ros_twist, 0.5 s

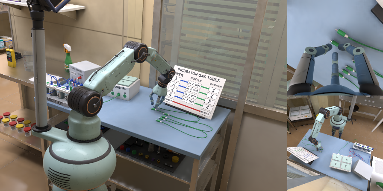R 607 -110 45, 2 26 -97, -10 -96 -26, 19, tips 0 -18 147, 15 9 146, -15 9 147. Base. Camera -1013 -704 897, 84 35 -42, 41 -91 5

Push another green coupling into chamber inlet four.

twist: {linear: {x: 0.004, y: 0.005, z: -0.021}, angular: {x: -0.01, y: 0.01, z: 0.08}}
gripper: {position: 0.020}
thumb: {thumb_x: 0.000, thumb_y: 0.000, thumb_z: 0.000}
index: {index_x: 0.000, index_y: 0.000, index_z: 0.000}
middle: {middle_x: 0.000, middle_y: 0.000, middle_z: 0.000}
cmd_vel: {linear: {x: 0.000, y: 0.000}, angular: {z: 0.000}}
